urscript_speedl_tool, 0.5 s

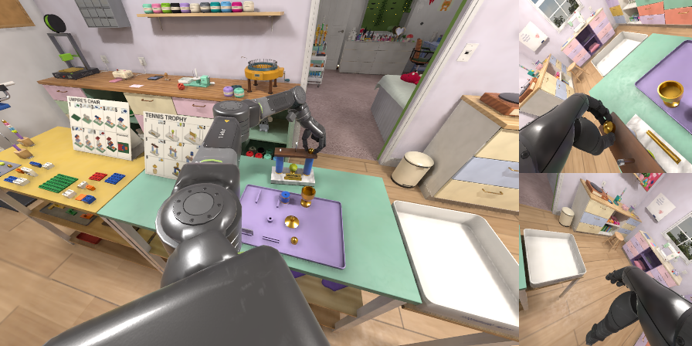R 504 231 -87, 0 100 0, 91 0 41, 96, tips 15 -12 123, 21 106 124, 4 106 125, -13 107 122, -28 104 102. L 213 447 628, -1 100 0, -93 -1 36, 21, tips 15 -29 124, 24 -64 125, 6 -66 126, -11 -43 56, -22 -42 51. Base. Head 66 42. Camera 612, -1 68 73, 100 1 0

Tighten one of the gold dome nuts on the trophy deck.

speedl(in_tool([0.000, -0.002, -0.001, 0.00, 0.00, 0.00]), a=5) # right
rq_move(0) # right
set_thumb([0.000, 0.000, 0.000]) # right
set_index([0.000, 0.000, 0.000]) # right
set_middle([0.000, 0.000, 0.000]) # right
set_ring([0.000, 0.000, 0.000]) # right
set_little([0.000, 0.000, 0.000]) # right
speedl(in_tool([0.005, -0.001, -0.001, 0.00, 0.01, -1.48]), a=5) # left
rq_move(190) # left
set_thumb([0.000, 0.004, 0.000]) # left
set_index([-0.001, -0.006, 0.000]) # left
set_middle([0.000, -0.003, -0.002]) # left
set_ring([0.000, 0.000, 0.000]) # left
set_little([0.000, 0.000, 0.000]) # left
set_base([0.000, 0.000, 0.000])
set_head([0.00, 0.00])
